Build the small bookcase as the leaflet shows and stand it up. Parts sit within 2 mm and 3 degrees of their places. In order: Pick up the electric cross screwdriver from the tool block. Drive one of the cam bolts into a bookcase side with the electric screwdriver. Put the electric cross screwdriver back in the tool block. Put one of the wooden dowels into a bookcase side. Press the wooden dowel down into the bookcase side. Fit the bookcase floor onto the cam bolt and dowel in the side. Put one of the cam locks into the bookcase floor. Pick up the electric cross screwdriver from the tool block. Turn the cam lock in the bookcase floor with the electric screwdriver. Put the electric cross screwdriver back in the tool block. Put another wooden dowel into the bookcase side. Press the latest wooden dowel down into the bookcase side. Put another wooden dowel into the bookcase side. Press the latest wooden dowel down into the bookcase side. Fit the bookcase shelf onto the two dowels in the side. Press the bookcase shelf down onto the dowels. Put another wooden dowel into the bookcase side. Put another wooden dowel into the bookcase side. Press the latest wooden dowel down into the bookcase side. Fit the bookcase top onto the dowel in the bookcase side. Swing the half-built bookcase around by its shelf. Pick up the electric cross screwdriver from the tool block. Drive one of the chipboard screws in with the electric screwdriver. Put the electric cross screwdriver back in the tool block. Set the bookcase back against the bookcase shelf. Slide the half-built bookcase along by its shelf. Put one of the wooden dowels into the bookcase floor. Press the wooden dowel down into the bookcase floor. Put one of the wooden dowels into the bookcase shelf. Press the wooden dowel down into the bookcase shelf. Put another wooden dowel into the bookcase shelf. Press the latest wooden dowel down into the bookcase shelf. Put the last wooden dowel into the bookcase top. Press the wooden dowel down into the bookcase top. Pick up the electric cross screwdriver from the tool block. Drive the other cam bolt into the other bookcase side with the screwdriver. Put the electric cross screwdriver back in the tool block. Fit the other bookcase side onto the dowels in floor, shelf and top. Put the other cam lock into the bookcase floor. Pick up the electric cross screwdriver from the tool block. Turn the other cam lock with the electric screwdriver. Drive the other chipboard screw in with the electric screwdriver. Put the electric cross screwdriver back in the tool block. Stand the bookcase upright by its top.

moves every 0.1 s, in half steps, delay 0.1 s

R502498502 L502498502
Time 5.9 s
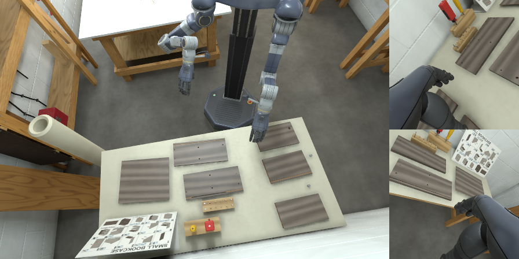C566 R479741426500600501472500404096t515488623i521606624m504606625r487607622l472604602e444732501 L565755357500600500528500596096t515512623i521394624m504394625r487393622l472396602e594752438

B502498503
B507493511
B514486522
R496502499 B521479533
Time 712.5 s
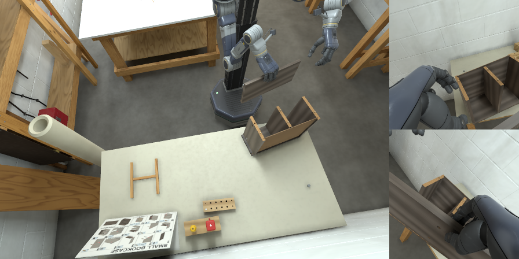C566 R584715412515599494554487417008t516535624i521559626m505557625r487554621l473552608e543737460 L636699425465590475468514594050t515485624i524421625m506420625r490460566l479461559e705673511

R492480473497510496500
hold
hold
R499496504498500498500
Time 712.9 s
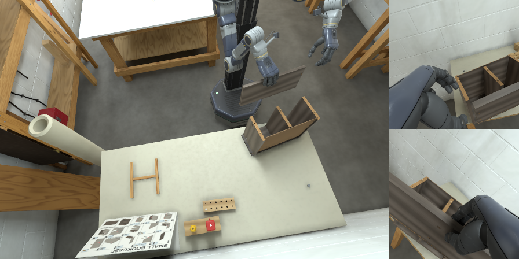C566 R583712406517598492548485414008t516535624i521559626m505557625r487554621l473552608e543736458 L636699425465590475468514594050t515485624i524421625m506420625r490460566l479461559e706673511

R498496502
hold
L494498501
L475498497
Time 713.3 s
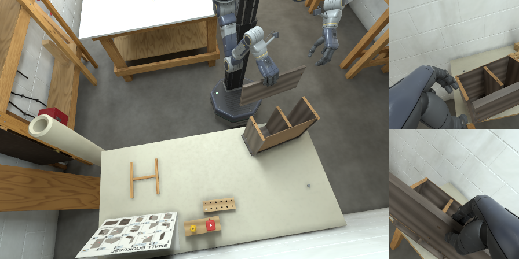C566 R583712406517598491548484414008t516535624i521559626m505557625r487554621l473552608e543736459 L635699425465590475468514594050t515485624i524421625m506420625r490460566l479461559e705673511

L453498492500498500500
L432498487500496500500
L421498484e465468416
L430498487500498498500
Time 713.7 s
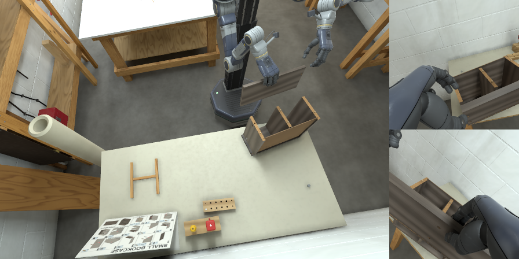C566 R584712407517598491548484414008t516535624i521559626m505557625r487554621l473552608e543736459 L624699422465590475467514593050t515485624i524421625m506420625r490460566l479461559e700668496

L449498493
L472498500498498500500
hold
hold
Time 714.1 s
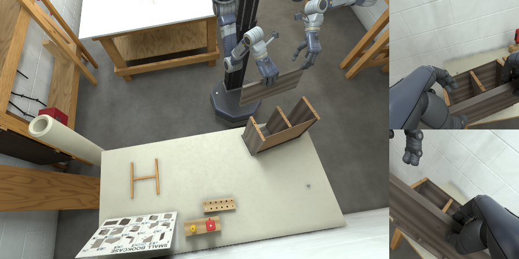C566 R583713406517598492548484414008t516535624i521559626m505557625r487554621l473552608e543736459 L615699420466590474466514593050t515485624i524421625m506420625r490460566l479461559e696666489

L500498502
L498502500
L494518497501502504500
L489536495501502506500
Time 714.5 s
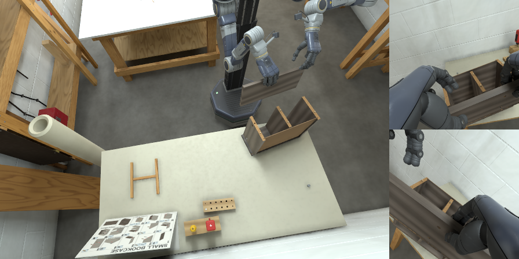C566 R583712407517598491548484414008t516535624i521559626m505557625r487554621l473552608e543736459 L615700420466590474466514593050t515485624i524421625m506420625r490460566l479461559e696667489

L487542492
L485540492498500502500e490520483
L483536492
L483532494
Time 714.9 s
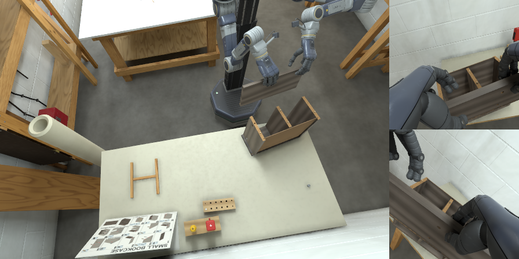C566 R583713406517598491548484414008t516535624i521559626m505557625r487554621l473552608e543736459 L612709418463589474466513593050t515485624i524421625m506420625r490460566l479461559e695673485

L490518497
L496506501
hold
hold
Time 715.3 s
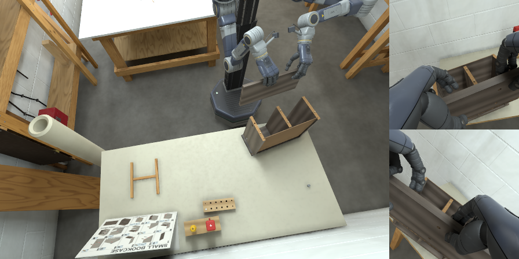C566 R583713406517598491548484414008t516535624i521559626m505557625r487554621l473552608e543736459 L611712417463589474466514593050t515485624i524421625m506420625r490460566l479461559e694674484

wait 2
Lt500495500i500505500m500505500
hold
Lt500495500i500505500m500505500
Lt500496500i500504500m500505500
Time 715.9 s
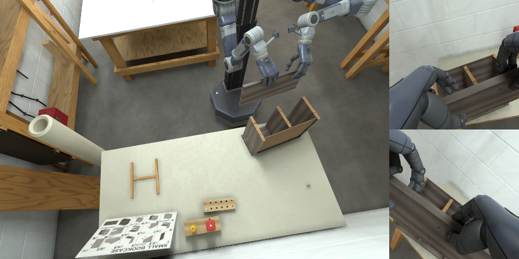C566 R583713406517598491548484414008t516535624i521559626m505557625r487554621l473552608e543736459 L611712417463589474466514593041t515481624i524426625m506425625r490460566l479461559e694674484

Lt500497500i500504500m500505500
Lt500497500i500504500m500505500
Lt500497500i500504500m500505500
Lt500496500i500504500m500505500
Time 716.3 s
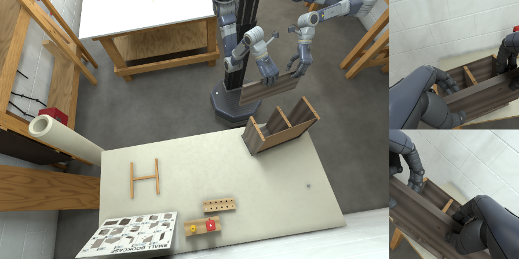C566 R583713406517598491548484414008t516535624i521559626m505557625r487554621l473552608e543736459 L611712417463589474466514593032t516478624i524430625m506431625r490460566l479461559e694674484

Lt499496500i500504500m500505500
Lt499496500i500504500m500505500
Lt500496500i500504500m500505500
Lt500496500i500504500m500505500
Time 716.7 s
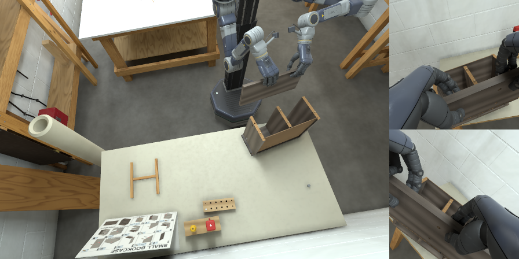C566 R583713406517598491548484414008t516535624i521559626m505557625r487554621l473552608e543736459 L611712417463589474466514593022t515473624i524435625m506437625r490460566l479461559e694674484

Lt500496500i500504500m500502500
Lt500496500i500504500m500499500
Lt500496500i500505500
Lt500496500i500505500
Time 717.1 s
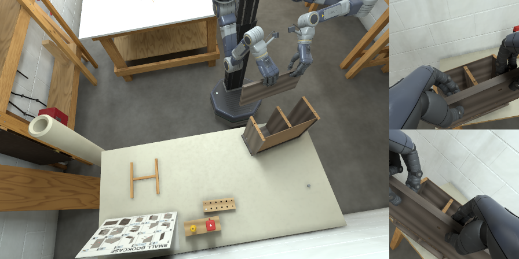C566 R583713406517598491548484414008t516535624i521558626m505557625r487554621l473552608e543736459 L611712417463589474466514593015t515468624i524440626m506438626r490460566l479461559e694674484

Lt500496500i500499500
Lt501490497i499505498m500505498
Lt503471487i497516493m499515493r500500498l500500498
Lt506456473i495527487m498523487r500500497l501500497
Lt508453468i495529485m498524486
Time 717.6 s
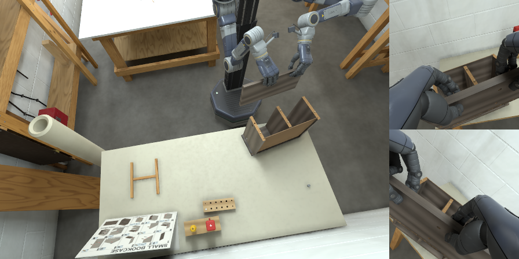C566 R583713406517598491548484414008t516535624i521558626m505557625r487554621l473552608e543736459 L611712417463589474466513593009t515465624i524440625m506440624r490460565l478461558e694674484

Lt508453468m498524486r500500497l501499497
Li494529485r500500497
Rr501495498 Ll500500498
Lr500500497l500500498
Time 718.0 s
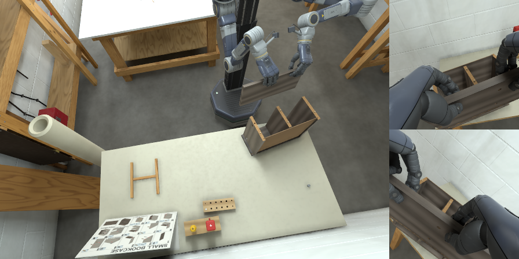C566 R583713406517598492548484414008t516535624i521559626m505557625r487554621l473552608e543736459 L611712417463589474466514593008t515463623i524441625m506440624r490460561l479460555e694674484

hold
Lr500499497l500499498
hold
L501500504
Lr499499499l500499499
hold
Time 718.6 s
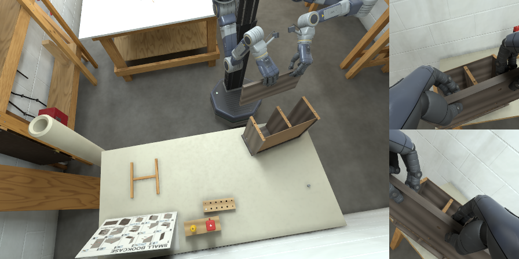C566 R583713407517598492548484414008t516535624i521559626m505557625r488554621l473552608e543736459 L611712417463589473466514593008t516463623i524441625m506440624r491459557l479459552e694675484

hold
R498492500489500493500 L498494500491500493500t507454469r500499499l500499499
R498488498478500487500 L498488498480500489500
R496486497472500484500 L498484498474498485500
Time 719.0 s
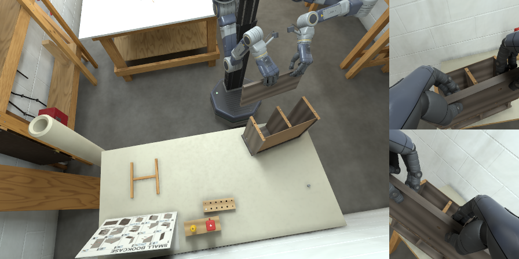C566 R584712406521596484548476415008t516535624i521559626m505557625r488554621l473552608e542739462 L611711416467588467467522592008t515464623i524441625m506440624r490458556l478458551e693674484

R497484496469498482500 L496484499470498484500e490496485
R497486496467498482500 L498486498467498482500e488496483
R499490494467498482500 L499488496467500482500e490500487
R501494492467500482500 L501494494468500484500e492514489
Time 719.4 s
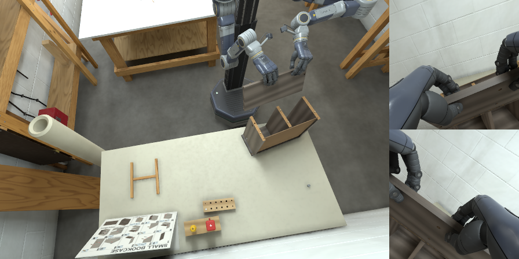C566 R584710403533587463544451425008t516535624i521559626m505557625r488554621l473552608e538746474 L611708414478582446470547583008t515464623i524441625m506440624r490457556l478458551e691674480

R503496492466500484500 L505500491466498486500
R503496490464500487500 L505502491466500486500e494522489
R503500490464500485500 L505504491466500486500
R504504487464500485500 L504508487466500488500
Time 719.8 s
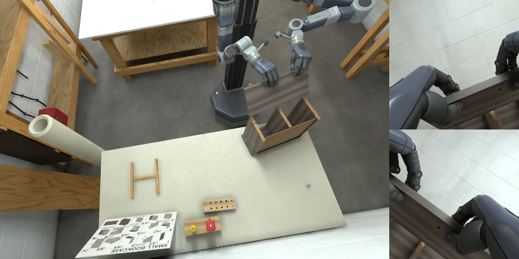C566 R586709400541571442538429440008t516535624i521559626m505557625r488554621l473552608e533751489 L613708411486567427476569568008t516463623i524441625m506440624r490457556l478458551e689679478

R504508485464500487500 L506512485466500488500
R508512483464498487500 L508516481464500487500e486522488
R508516481466498484500 L507520479466500486500
R506514485472500488500 L506518483472500490500
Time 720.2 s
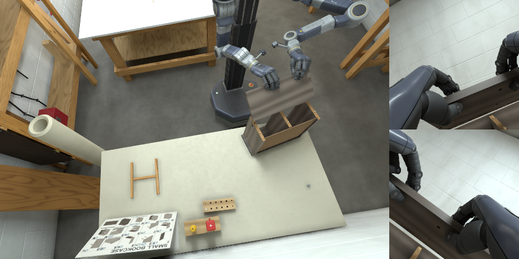C566 R588712395547550427531413461008t516535624i521559626m505557625r488554621l473552608e530753501 L615711406491547412483586548008t515464623i524441625m506440624r490457556l478458551e687685476

R503510490479502491500 L503514490481500492500
R505506493483500492500 L503510492483500494500
R503508492483500492500 L503510492483500494500
R505508491485498494500 L505512491485500494500
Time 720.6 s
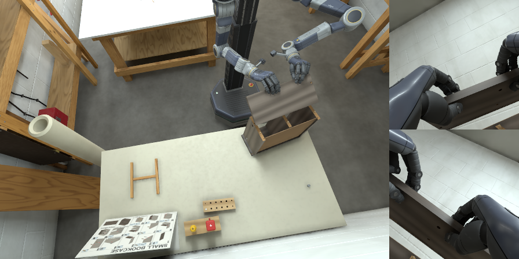C566 R589715392549536421526407473008t516535624i521559626m505557625r488554621l473552608e529753503 L615714403493535407487593536008t515463623i524441625m506440625r490457556l478458551e685689475

R505510491485498496500 L505512491485500494500
R503508492485500494500 L503510492485500496500
R503508494485500494500 L503512492487500496500e487510490
R501506494485498494500 L503512492487500494500
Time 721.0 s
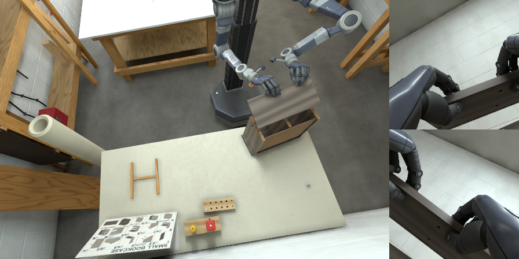C566 R590717389550527418522404482008t516535624i521559626m505557625r488554621l473552608e529753502 L617717400494526404491596526008t515463623i524441625m506440625r490457556l478458551e683692473

R505514489479498493500 L504516487481500492500i494530484
R508526481470500490500 L508528481472498490500e480554501
R509534475466500486500 L509538475466500488500e474572505
R508536471464500487500 L510542472464500489500e469572506
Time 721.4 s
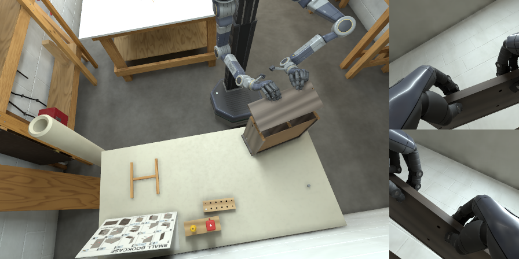C566 R591723384552507415515401501008t516535624i521559626m505557625r488554621l473552608e532752497 L618722396496507400498600508008t515463623i523441625m506440625r490457556l478458551e679702473

R506538473470502490500e533492447 L511544474470500490500e464566505
R505542479481502492500e536490455 L509546477481500492500e467560508
R505532489489500495500e526490468 L508534487e477542509
R502510498e512494482 L504514497498498498500
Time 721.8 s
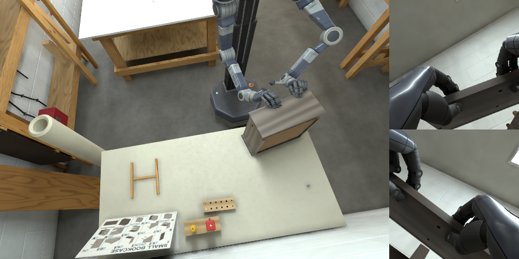C566 R593731379551491414509402516008t516535624i521559626m505557625r488554621l473552608e538751488 L620731390495493400503600492008t515463623i523441625m506440625r490457556l478458551e672714475

Re505498491
Rm500489495l502497499
hold
hold
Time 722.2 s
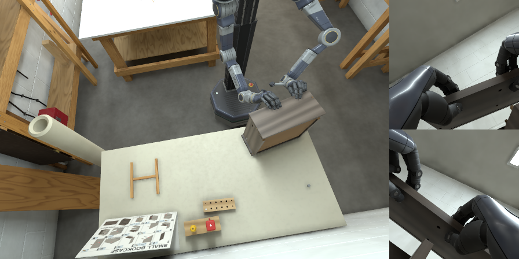C566 R593731379551491414510402516008t516535624i521559626m505557626r488554621l473552608e538750488 L620731390496492400504600492008t515463623i523440625m506440625r490457556l478458551e672714475

R499506504500500502500 L504510501502502502500
R501514508503500506500 L506518503504502503500
R501510506 L507512505503502504500
R499500504
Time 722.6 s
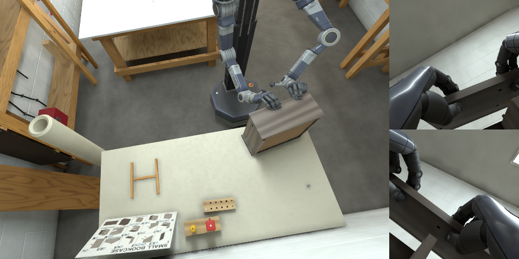C566 R594734379551494414512402514008t517535624i521559626m505557626r488554621l473552608e538751489 L621734390494495400502600495008t515463623i523440625m506440625r490457556l478458551e672715476

hold
hold
R494498503 L501502504498496500500
R494502503e510498497 L499508504
R494506503498498500500e514498496 L499510504498496500500
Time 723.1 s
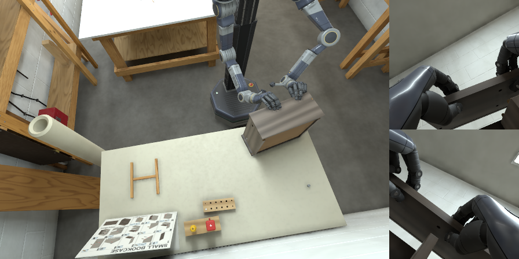C566 R594734379551494414513402514008t517535624i521559626m505557626r488554621l473552608e538751489 L621735391495494400501600494008t515463623i523440625m506440625r490457556l478458551e671717476

R496506503e511498494 L503508504
R496510503e509498495 L503512504
R496512503e509496493 L502514502
R496512503e509496493 L500514502
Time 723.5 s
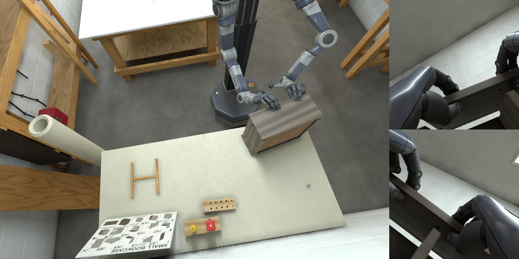C566 R594737379551494414513402514008t517535624i521559626m505557626r488554621l473552608e540750489 L620738391496494400501600494008t515463623i523440625m506440625r490457556l478458551e669719476

R496508503e509496493 L503510504e491516507
R496508503e509498495 L503510504e496520513
R497506504e509498495 L503508504e495518511
R496506503e509496495 L500508502t507455470i495531483
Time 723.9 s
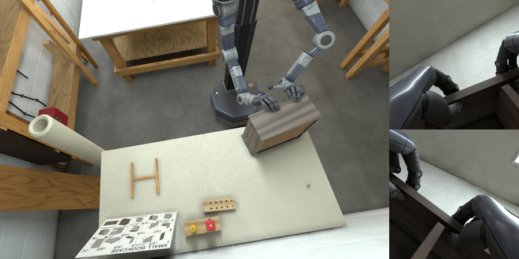C566 R594740379551494414513402515008t517535624i521559626m505557626r488554621l473552608e542750488 L620741391496494400501600494008t515463623i523440625m506440625r490457556l478458551e668722478

R496506503e509496495 L500508502
R494506503
R496504503500500500500
Rm500488494
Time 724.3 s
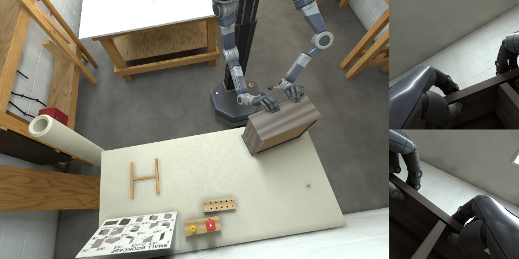C566 R594740379551493414513402515008t517535624i521559626m505557626r488554621l473552608e543750488 L621741391496493400501600493008t515463623i523440626m506440625r490457556l478458551e668722478

R494504503
Rt499538481i498474487m500491496r501496499 Lt504465481i496525489m499519490
R494502503t498514496i500490497m500497499r500499500l500499500 L500502502t501487495i499509497m500507497
R494498503t500499500i500501500m500501500r500501500l500501500 L500498502t500501500i500499500m500499500
R496498503t499498500i499502500m500502500r500502500l499502500 Lt500502500i500498500m500498500
Rt499498499i499503500m500504500r500504500l500503500 Lt500503500i500497500m500497500
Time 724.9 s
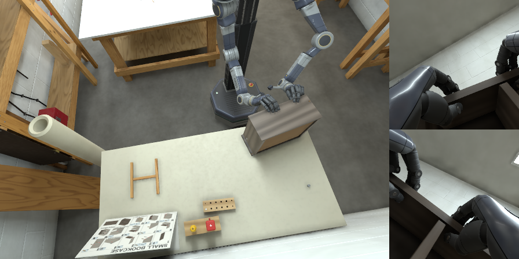C566 R594740379551493414513402515012t518532625i522560626m505558626r488555621l474552608e543750488 L621741391496493400501600493012t515465624i524438626m506438625r490457556l478458551e668722478

Rt499497499i499504500m500505500r500505500l500505500e508498499 Lt500503500i500497500m500497500
R495500509t498490499i500510499m500511499r500511500l499516501 L499498508t500514500i500489499m500489499r500500503l501502503
R484498530t498488500i500511499m499513499r500511500l499519501e498506529 L501496534t500513501m500490500r500501504l501503504
R471498552502500502500t498491500r500512500e483512555 L502496560502500502500i500493500m500493500r500502507l500501504e533508536
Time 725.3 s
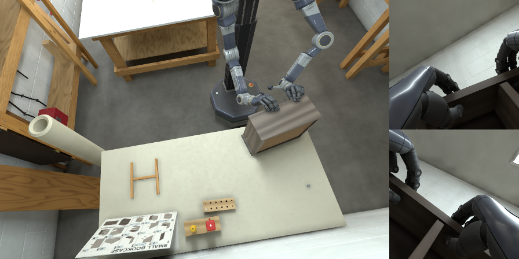C566 R592740380551493414513402515026t516526624i521567626m505566625r488563621l473563609e543750491 L621741392497494400501600494028t515473624i524431626m506430625r490458558l478459552e670722479

R469488557509500509500t499497501r500508500l500508500e461514570 L501486564512500500500i500498500r500501504l500501502e551504552
R472476548520500513500m500501500 L499474555522500499500r500500503l500500502e561486550
R482468531526498517500l500502500 L501466534530502498500r500500502
R492464515529498518500 L500466516536502497500r500500502l500500502
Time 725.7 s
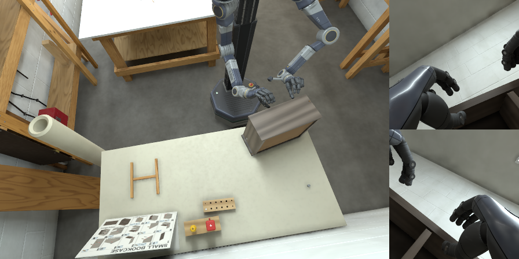C566 R587737391552507415520402505039t515520625i521573625m504574625r488573621l473575609e532753506 L621738404497506400501600506038t515480624i523427625m506426625r490459563l478460556e682719490

R497468504529498518500 L499470504536502497500r500500502
R500472500526500517500 L498472498532502500500r500500502l500500502
R501476496524500515500 L499476494528500500500
R503478492522500513500 L499480492526500499500r500501501l501500501
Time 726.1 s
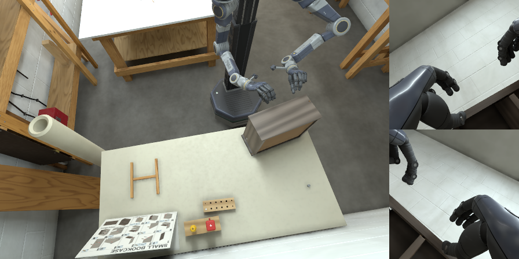C566 R586732392550531419533407485038t515520625i521573625m504573625r488574621l473576609e530753508 L621733405496532405503595531038t515480624i523427625m506426625r490459565l478460558e690711493

R505480489522500513500 L498482488524502497500l501500501
R509482489522498513500 L498482486524500499500
R508484487522498515500 L498482484526500499500l500501501e510462487
R508484487524500517500 L498480484528500498500e509450479
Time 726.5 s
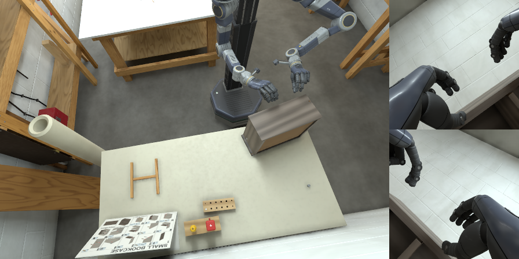C566 R588728389547549426543415471038t515520625i521573625m504573625r488574621l473576609e536752502 L621730402497549413504587549038t515480624i523427625m506426625r490460566l479460559e693704491

R508480483529500518500 L498478482532500498500
R510480481531500520500 L497478478536502499500
R506484471533500520500 L500482470538502499500
R505492461533500520500 L501488462538500497500e488406457
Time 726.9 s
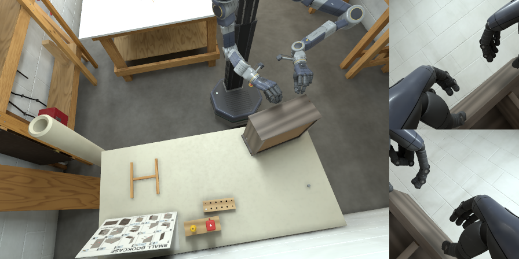C566 R590725385538569439554430454038t515520625i521573625m504573625r488574621l473576609e549749488 L621726397497569428506572569038t515480624i523427625m506426625r490460566l478461560e694690485

R502498451531500520500 L502496451538500497500e476406453
R499504444531498522500 L503502445538500499500
R496506442533498522500 L506504443538500499500
R496508442531500520500 L506504441538500499500e446410457
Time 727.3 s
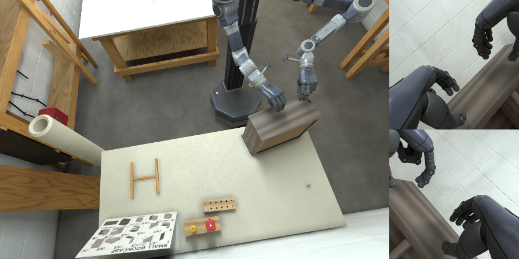C566 R590726374526587459564452439038t515520625i521573625m504573625r488574621l473576609e559737469 L622727387498587451508549587038t515480624i523427625m506426625r490460566l478461560e687670476

R496506442529500520500 L506502443538500499500e436420456
R496506442529498520500 L504500443536498499500e440458460
R497512448531498518500 L503508449536498499500e446498459
R500522458531500518500 L502520457536500499500
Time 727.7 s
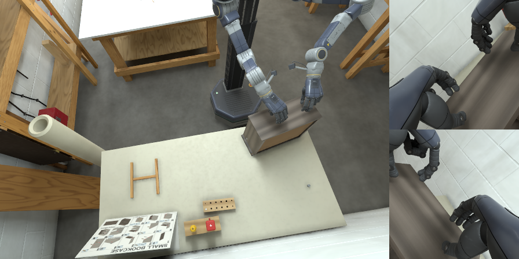C566 R589729361512597481570478432038t515520625i521573625m504573625r488574621l473576609e561721451 L624728374500597476507523597038t515480624i523427625m506426625r490460566l478461560e675660467

R501532474524500517500 L501530476532502500500
R501536492518498514500 L499538494526502499500
R500524502511500509500 L498526502516502498500
R501508506 L499508504
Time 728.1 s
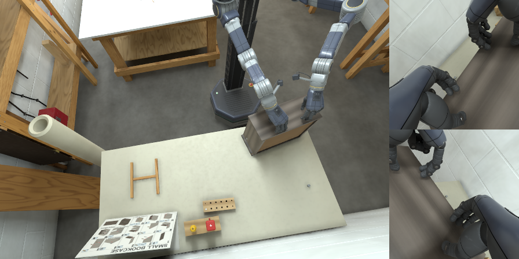C566 R588735357501600499571499430038t515520625i521573625m504573625r488574621l473576609e559713444 L624735370500600499508501600038t515480624i523427625m506426625r490460566l478461560e668667462

hold
hold
R501512504 L500508502500498500500
R500518502t501498499i501499500 L500514502
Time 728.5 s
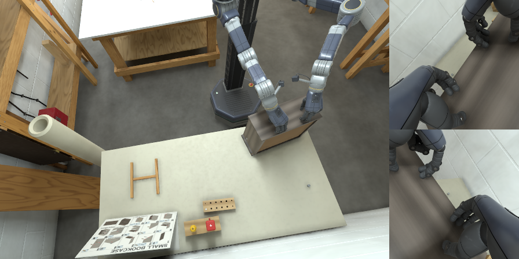C566 R588735357500600500571500429038t514521625i521574625m504573625r488574621l473576609e559713444 L624735370501600500509500600038t515480624i523426625m506426625r490460566l478461560e668667461

R500524502 L500520502
R500530502t501498500 L500526502i500501500
R501534504i500499500 L500532502m501501500
R503540504t501503500i500498500 L500536502e498512498
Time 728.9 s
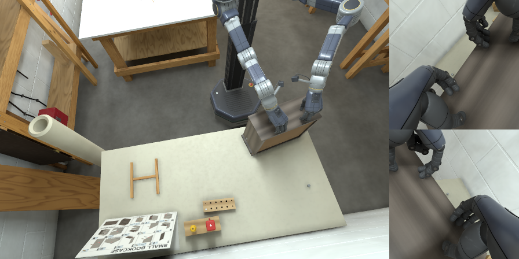C566 R588736357501600499571499429038t515520624i521574625m504573625r488574621l473576609e559713444 L624736370500600499508501600038t515479624i524426625m506426625r490460566l478461560e667668461

R503544504t501509499i500495499m500498499 L500540502e498512498
R502548502t502515498i500492499m500496500 L500544500502500500500e497518496
R502548502 L500544500t501501501i501502500e500518498
Rm500498500 Le500514498
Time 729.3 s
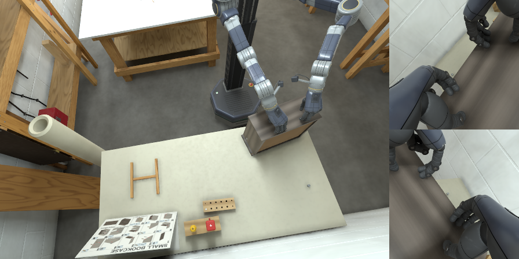C566 R588736358500600499571499429032t514523623i521570625m504571625r488574621l473576609e559713444 L624736370500600499508501600038t514479624i523426625m507427625r490460566l478461560e667669461

Rt502508499i500498500
Rt502505500i499500500m500501500 Lt503503502m499500501
R505548495t501502500i500502500m500502500
R505552495t501501501i500503501 L502548498
R503556496t502500501 L502552498
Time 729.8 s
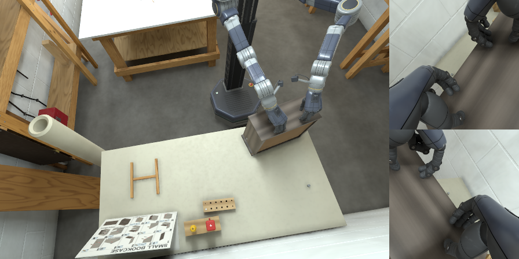C566 R588736358500600499571499429030t514524623i521568624m504571624r488574621l473576609e559713444 L624736370500600499508501600036t513478624i524428625m506427625r490460566l478461560e667669461

R503558496t502499501i500504501m500502501 L502554498t504504501i499499500
R503560496 L502556498
R503562496 L502558498t505505501
R503564496t501498502 Lt505506502
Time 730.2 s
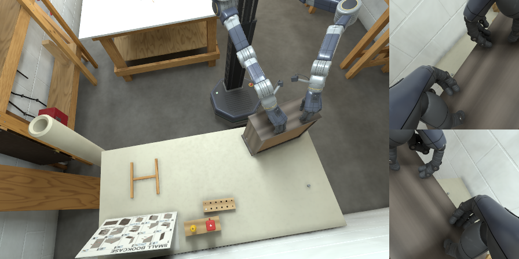C566 R588736358500600498571499429031t514524623i521568624m504571625r488574621l473576609e559713444 L624736370500600499508501600036t513478624i523427625m506427625r490460566l478461560e666669460

L504560497t506506502
R503566496i500505501
L501562496t506507502
hold
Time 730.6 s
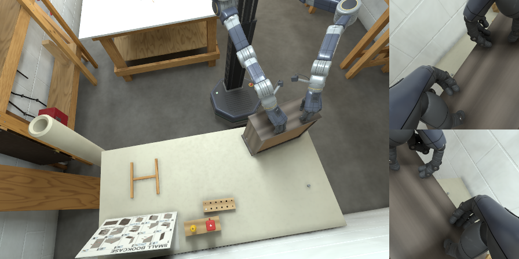C566 R588736358500600498571499429031t514524623i521568624m504572625r488574621l473576609e559712444 L624736370500600499508501600036t513478624i523427625m506427625r490460566l478461560e666670460

Lt507508502
hold
Lt508508502
Lt508509502m501500500
hold
L502560498t508509502i501499500
L502562498
R504570497 Lt508510502m499499500
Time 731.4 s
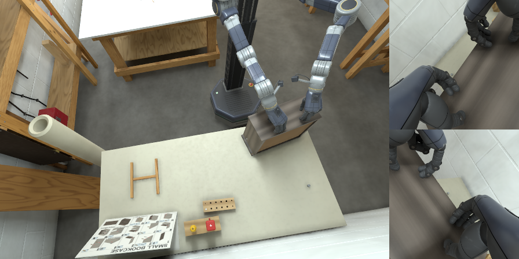C566 R588736358500600498571499429031t514524623i521568624m504571625r488574621l473576609e559712444 L624736370500600499508501600036t515478624i524427625m507427625r490460566l478461560e666670460

L500564498
R503574496 L500566498t508511502
L500568498
Lt508512502i499500500
